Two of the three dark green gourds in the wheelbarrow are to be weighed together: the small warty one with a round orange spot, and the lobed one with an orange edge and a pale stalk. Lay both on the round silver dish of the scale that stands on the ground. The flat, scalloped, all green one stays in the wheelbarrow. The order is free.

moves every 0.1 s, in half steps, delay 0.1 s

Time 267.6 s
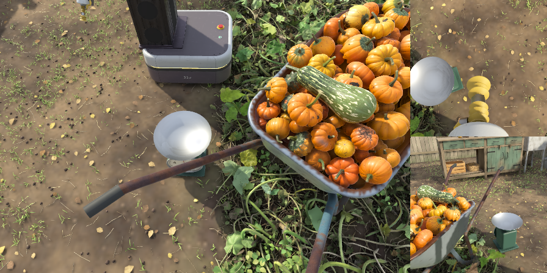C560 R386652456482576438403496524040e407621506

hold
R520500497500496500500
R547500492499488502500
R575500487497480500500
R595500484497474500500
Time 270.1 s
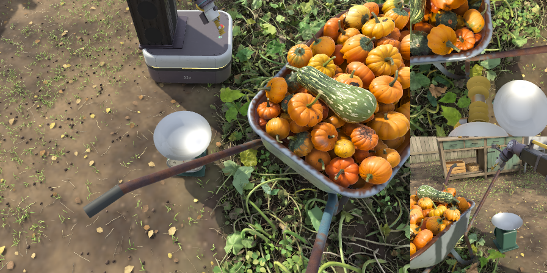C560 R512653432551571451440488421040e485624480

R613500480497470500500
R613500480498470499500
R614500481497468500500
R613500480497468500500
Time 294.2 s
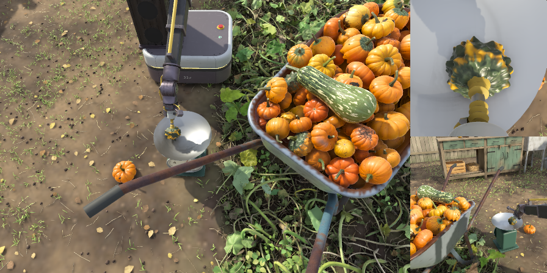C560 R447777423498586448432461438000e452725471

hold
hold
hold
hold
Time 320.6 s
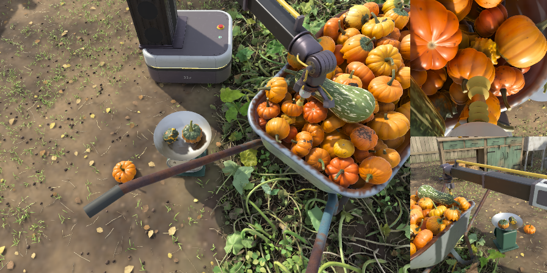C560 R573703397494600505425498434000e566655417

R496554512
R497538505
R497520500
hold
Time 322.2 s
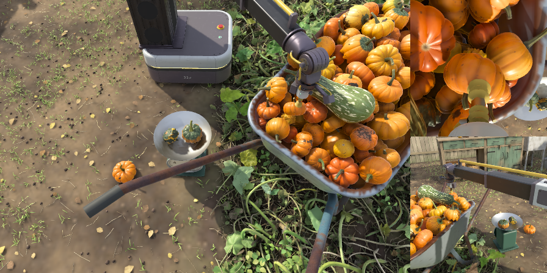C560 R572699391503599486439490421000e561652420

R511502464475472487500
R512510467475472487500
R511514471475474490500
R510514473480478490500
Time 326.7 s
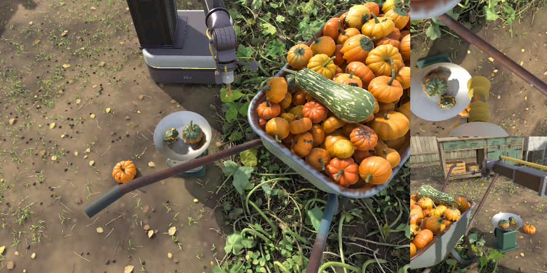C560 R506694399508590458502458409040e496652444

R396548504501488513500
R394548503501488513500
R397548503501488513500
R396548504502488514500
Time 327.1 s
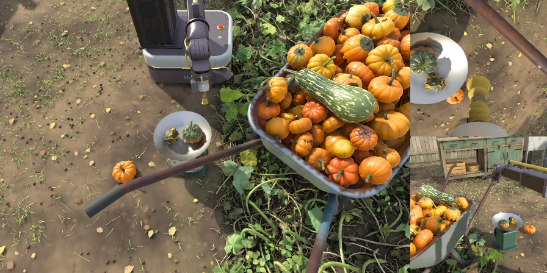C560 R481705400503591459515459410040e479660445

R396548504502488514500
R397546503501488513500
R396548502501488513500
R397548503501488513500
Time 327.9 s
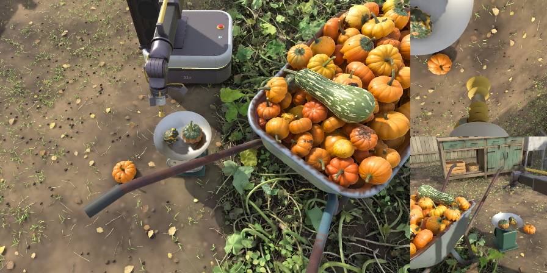C560 R441724402494592460536465414040e445677446

R397550503501488513500
R397552503501488513500
R399558504501488513500
R402560504501488513500
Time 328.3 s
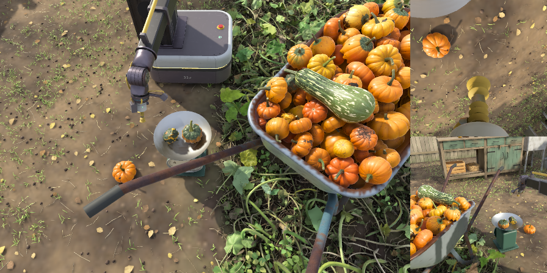C560 R419735403489591460546469417040e428687446

R409566504501488513500
R412572503501488513500
R416580504505488511500
R423584504507488507500
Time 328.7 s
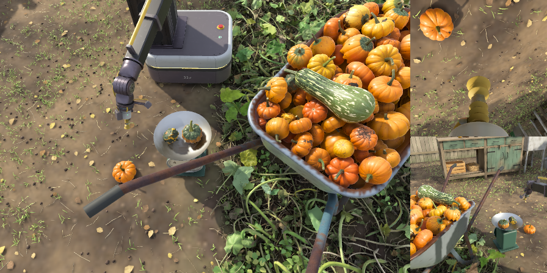C560 R400749404485590460556474421040e413701446

R433592504509488504500
R442598505510488503500
R454604506510490503500
R465606504510490503500
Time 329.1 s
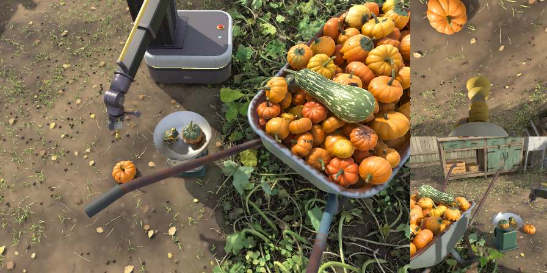C560 R387768405486592465563481425040e402718444

R475610504512488501500
R481614506512488501500
R484612506512488501500
R485612504512488501500
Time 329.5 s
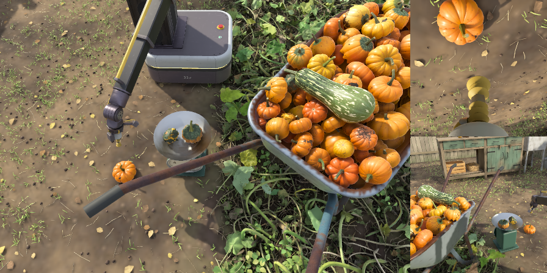C560 R382792406487595471569487429040e396739441

R487612501512490501500
R487610498510490503500
R487602493
R490590490
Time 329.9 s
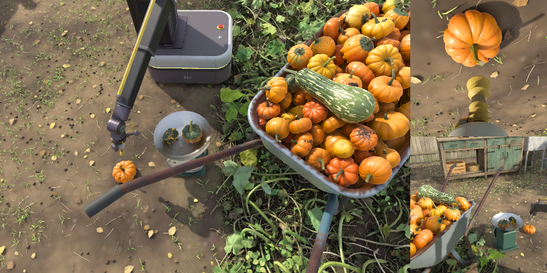C560 R379815406488597477575493434040e393759437

R492570487
R494552488
R496528492
hold
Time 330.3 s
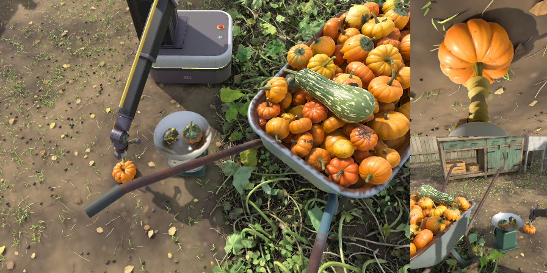C560 R377829404488597478575494434040e391770434

hold
hold
hold
R505518496515502503460
R509536494527504507500
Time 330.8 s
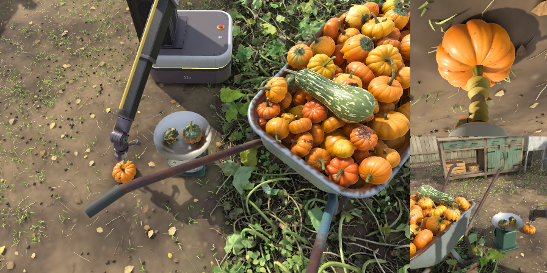C560 R377829404488597478575494434040e392770433

R507548493529506508500
R501546496523504506500
R497542498514502505500
R497534498
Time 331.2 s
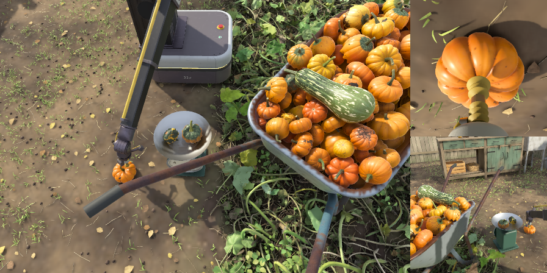C560 R378839402483599497573510432000e394779423

R498520499
hold
hold
hold
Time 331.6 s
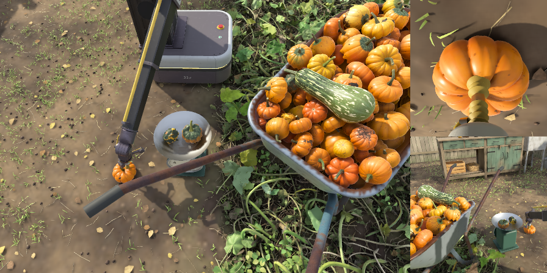C560 R377840402481598497572511432000e395780424

R500512500
R502506501
R502496501500500497500
R503484502498500499500
R503470502497500500500
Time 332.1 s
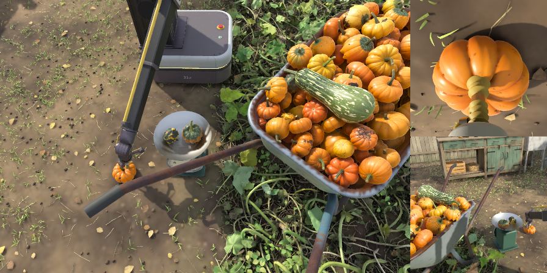C560 R378840403482598496572511432000e395779424

R503456500495500504500
R504448501492500504500
R506444502492498504500
R508436503492498504500
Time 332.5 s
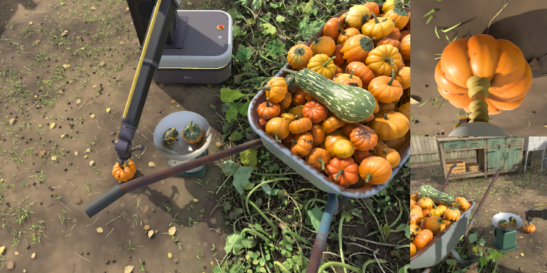C560 R378832403480598493572510432000e397770427

R508432503493498507500
R507432505493500507500
R505442503494500505500
R503464502
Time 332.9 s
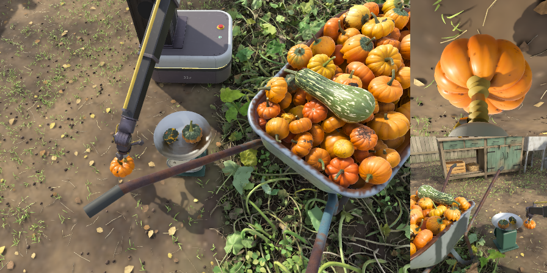C560 R380819404477597488573509432000e400759430

hold
hold
hold
R500496500
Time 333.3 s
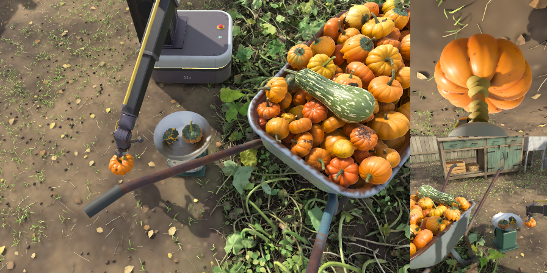C560 R380816404476596488573509432000e400758430

R500486500497498500500
R503470500
R504452501496496499500
R507438500496494499500
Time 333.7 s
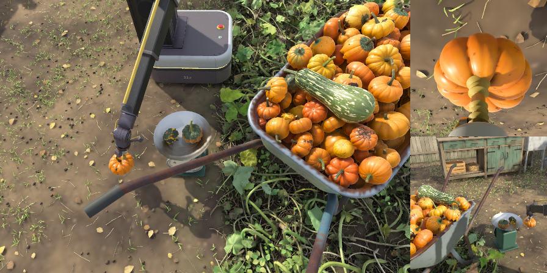C560 R380812403477596486573508432000e400753431

R506422502493492500500
R507406500493490500500
R510396500491490499500
R513388499491490499500
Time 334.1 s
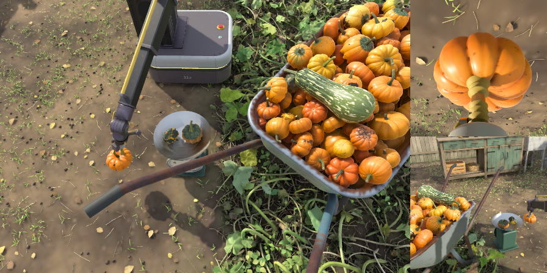C560 R382796404479596481577505437000e401737434

R514382500491490499500
R518380498490488500500
R526382499490488500500
R536386498491488499500
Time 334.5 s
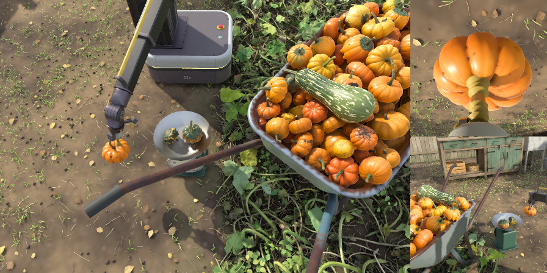C560 R385772403481595473582500443000e404716439

R544388497490490497500
R551392497490490497500
R560400496493488500500
R571406494498486499500
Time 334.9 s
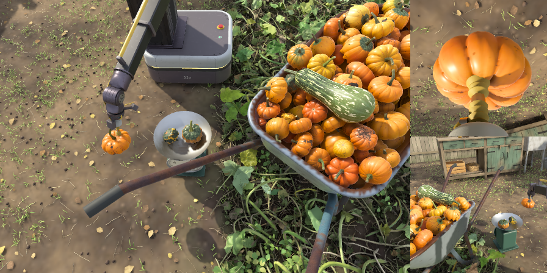C560 R395750403485593466586495450000e412697442

R579410493503484500500
R586416493504484501500
R589426492503486502500
R597432491502486501500
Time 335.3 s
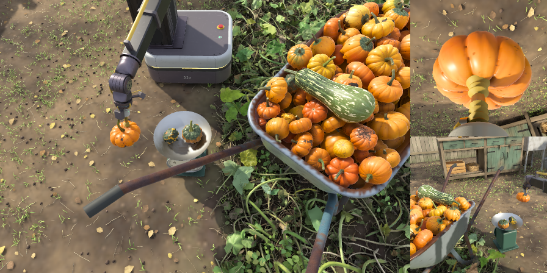C560 R412732401489594467591496460000e426681440

R599440492503486500500
R605444491503484500500
R607446491504484501500
R607448491504484501500
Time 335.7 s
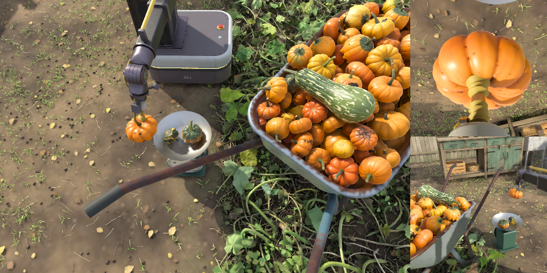C560 R435719399493595469596498471000e443671438

R605448491503486500500
R605450491503486500500
R605448491503484500500
R607450491504484501500
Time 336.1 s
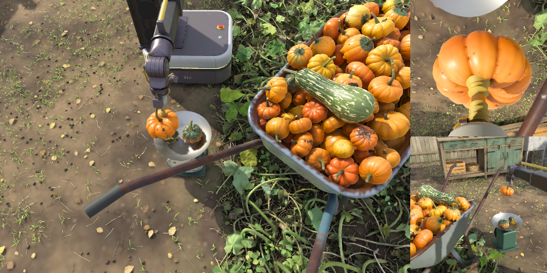C560 R455710397496596472598498480000e461662435

R606448489503486500500
R606448489503486500500
R605448491503484500500
R606448492504484501500
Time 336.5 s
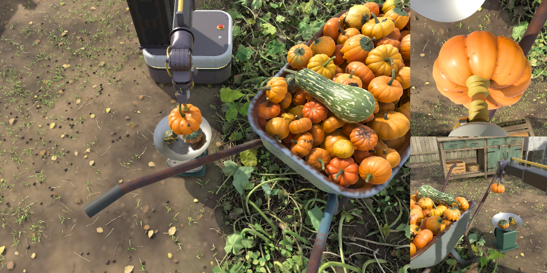C560 R477700394499597475600499491000e479652431

R606450492504486501500
R606448489503486500500
R606450489503484500500
R606450489503484500500
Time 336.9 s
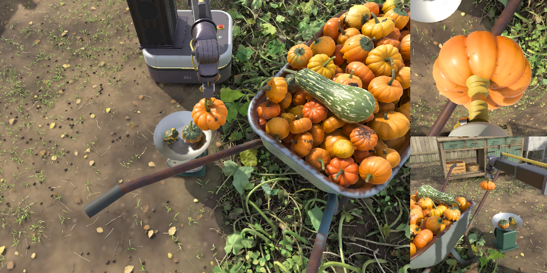C560 R499690392501598478600499501000e498643427

R607450491503486500500
R607452491503486500500
R609456489503484500500
R611460486503484500500
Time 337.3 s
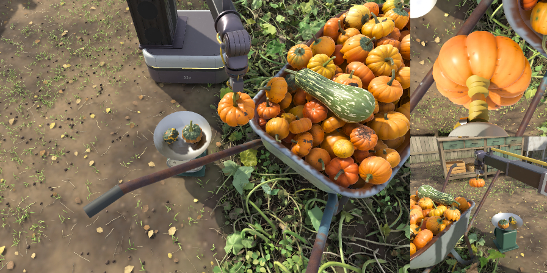C560 R521681390503598481599499512000e517634423

R612468484508484503500
R613474482513484509500
R614484478518482516500
R613494475520482517500
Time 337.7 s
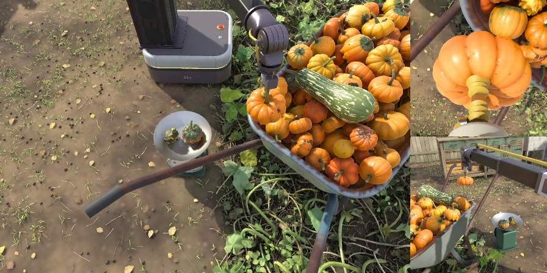C560 R545675386501599489597502524000e540630413

R615504474522482518500
R612512474520482517500
R605522474520484517500
R591534476518486516500
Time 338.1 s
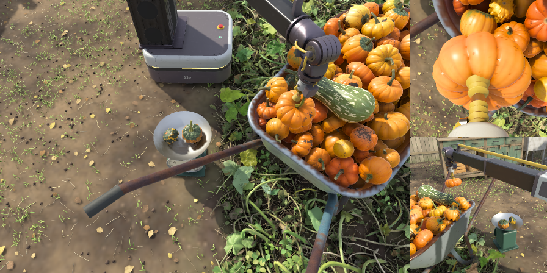C560 R568677380489599504592509537000e567632400

R574544482515488510500
R551548490510490507500
R534546497507494505500
R521542498503496502500
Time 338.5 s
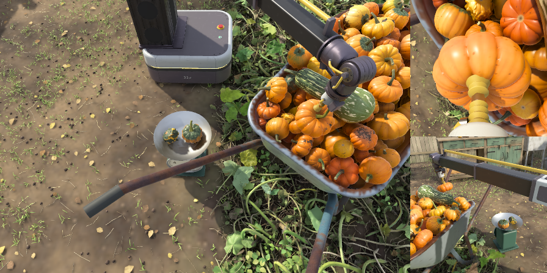C560 R582687377480597513588512546000e581642393

R511528498502498501500
R507518500500498503500
R504512501
R506510499502498501500
